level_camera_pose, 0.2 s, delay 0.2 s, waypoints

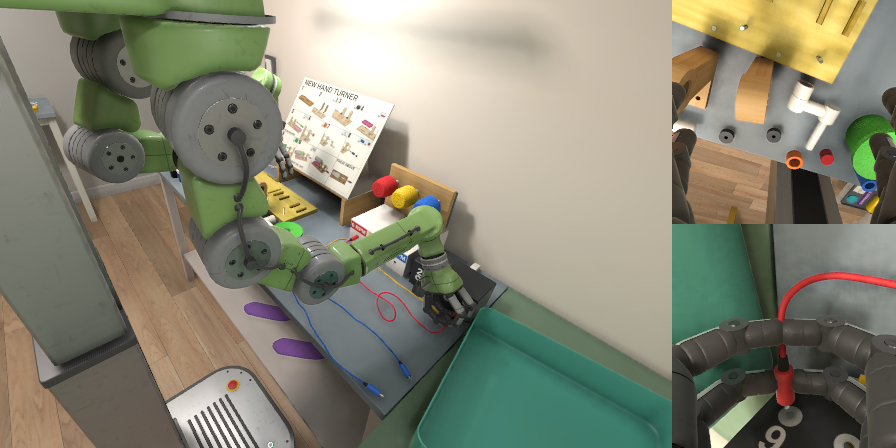R 327 606 495, 37 82 -43, -54 57 63, 0, tips 19 -5 129, 18 4 129, -18 11 128, -18 -11 128. L -189 448 966, 0 100 0, 88 0 -47, 126, tips 18 74 147, 18 -74 147, -18 -74 147, -18 74 147. Base. Camera 635, 4 56 83, 100 -7 0
R582651374537582457446557563000t500500500i500500500m500500500r500500500 L453612492500600500588500453126t500500500i500500500m500500500r500500500 B500500500

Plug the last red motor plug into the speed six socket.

R582652374537583458446556563000t500518485i500472476m500473479r500528479
